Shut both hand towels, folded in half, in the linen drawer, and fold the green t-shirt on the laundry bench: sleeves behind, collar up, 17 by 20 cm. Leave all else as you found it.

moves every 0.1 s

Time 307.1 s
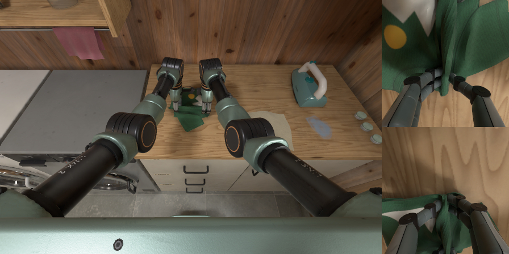C557 R518658375500600500498500400008t500485646i512510647m488511648e538593298 L484658376500600501497501400006t500513646i512490648m488489647e465590299 E500557

Ri500494499 Li500503499m500503499
Rt500508497i500494498m500493498 Lt500485494i500513495m500511495
Rt500521490i500485492m500483493 Lt500473485i500522489m500520489
Rt500531482i500476487m500474488 L500503497t500466478i500528484m500526484
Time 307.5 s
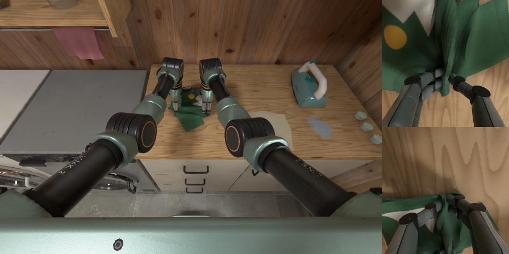C557 R519658375500600500498500400005t500486646i512508647m488511647e538593298 L484658376500600501497501400003t500512646i512492647m488492647e465590299 E500557

Rt500533479i500474485m500473486 Li500527485m500526485
Lm500525486
L499503497t500468479
hold
Ri500475486
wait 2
R501498501501500501500 L499499500501500499500
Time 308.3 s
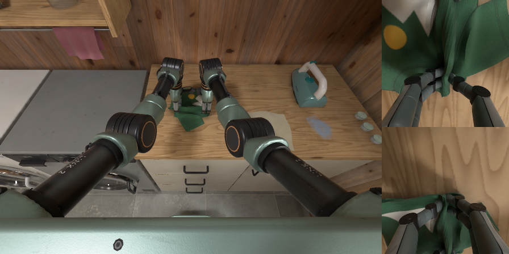C557 R519658375500600500498500400003t500488645i512507646m488509646e538593298 L484659376500600500497500400002t500511645i512492646m488493646e465590299 E500557

R501494504503500501500 L499495502
R501491506504500501500 L499492505502500499500
R501489506504500501500 L500488506503500499500
R501487507503501502500 L500487506504500499500
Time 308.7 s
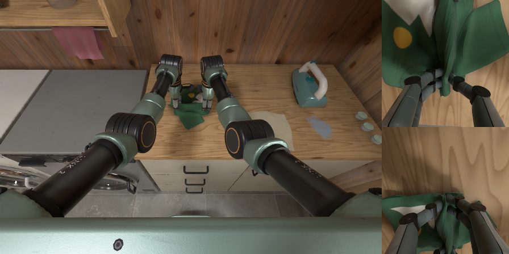C557 R519655377498600505498505400003t500488645i512507646m488508646e538594296 L484655378502600504498504400002t500511645i512492646m488493646e464590298 E500557

R501486507504501502500 L500486506504500498500
R501486508504500501500 L500486508504500498500
R501487509504500501500 L500486509504500499500
R501485511505500501500 L500485510505499499500
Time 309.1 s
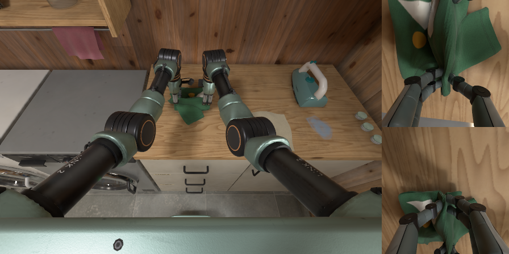C557 R519650381497600509497509400003t500488645i512507646m488508646e539593298 L484650382504600509498509400002t500511645i512492646m488493646e464589299 E500557

R501485511506500501500 L500486510506499499500
R501485511506500501500 L500486511506500500500
R501485511506500501500 L500486511506500500500
R501486512506501500500 L500486512506500499500
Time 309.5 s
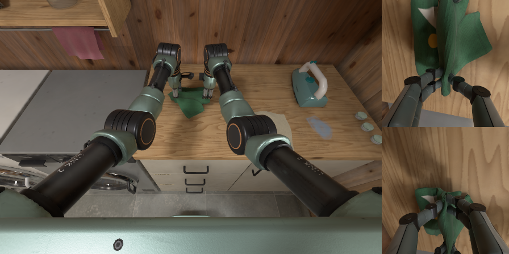C557 R519644388495598518497518402002t500488645i512507646m488508646e539592299 L484645388504598518499518402002t500511645i512492647m488493646e464588300 E500557

R500486512506501500500 L500486512506500499500
R500486512506500501500 L499485512506500500500
R501486512506500501500 L500486511506500500500
R501486512506500501500 L500486511505500499500
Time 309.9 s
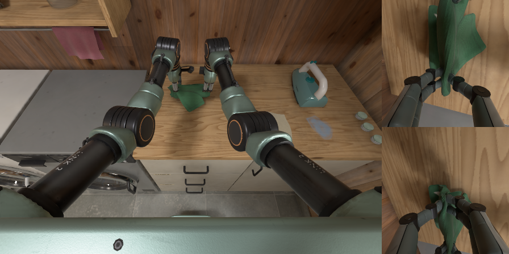C557 R519639393495596526496526403002t500488645i512507646m488508646e539589300 L485639394505597526499526403002t500511645i512492647m488492646e464586301 E500557

R501486511506500500500 L500486511505499499500
R501486511506501500500 L499487511505499499500
R500487511505501501500 L500488510505500500500
R500488510505500501500 L500487510505500500500
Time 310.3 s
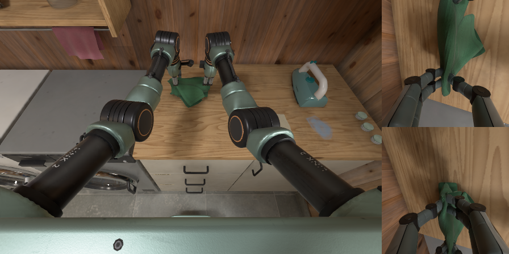C557 R519634398494594533495532405002t500488644i512507646m488508646e540587301 L484635399505595531500531405001t500511645i512492647m488492646e464583302 E500557

R501489509504500500500 L500488509505500499500
R501489509504500500500 L500489509505500499500
R501489508504500501500m500476487 L499490508505500500500
R501491507504500501500 L499491507504500500500
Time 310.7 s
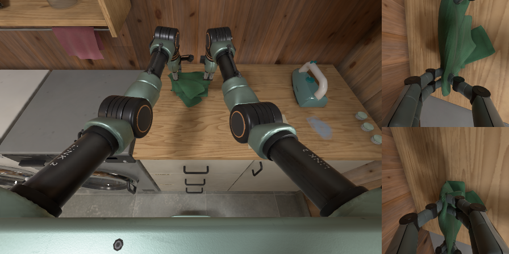C557 R519630403493592538495538408002t500488644i512507646m488508646e540584303 L484630404506592538500538408001t500511645i512491647m488492646e463580304 E500557

R501491506504501500500 L500492506503500499500
L500494503
R499497499501500500500 L499497499501499500500
hold
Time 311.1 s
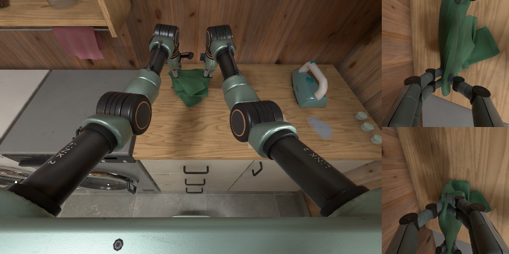C557 R519628405494591541495540409002t500488644i512507646m488508646e540583303 L485629406506591540501540408001t500510645i512491647m488492646e463578304 E500557

hold
R501499498
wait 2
L500498496
hold
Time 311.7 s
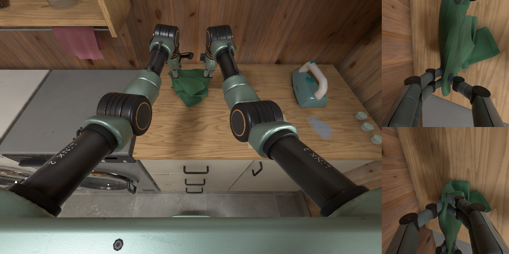C557 R519628405494591541495540409002t500488644i512507646m488508646e540583303 L485629406506591540501540408001t500510645i512491647m488492646e463579304 E500557

hold
hold
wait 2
R500499500501500500500 L499499500501501500500
R500499503503500500500 L499499502503500500500
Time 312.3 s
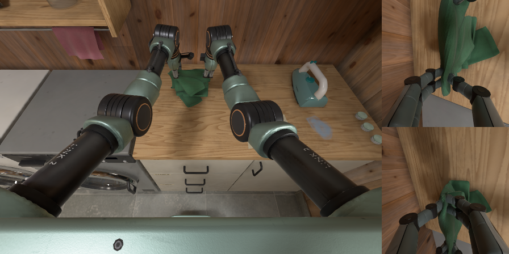C557 R519628405494591541495541409002t500488644i512507646m488508646e540583303 L485629406506591541501541409001t500510645i512491647m488492646e463579304 E500557

R500499504504500500500 L499499504504500500500t500469480
R500499503503500500500 L500499503503500500500
R500499502503500500500 L500499503503500500500
R500500501504501500500 L500500502504500500500
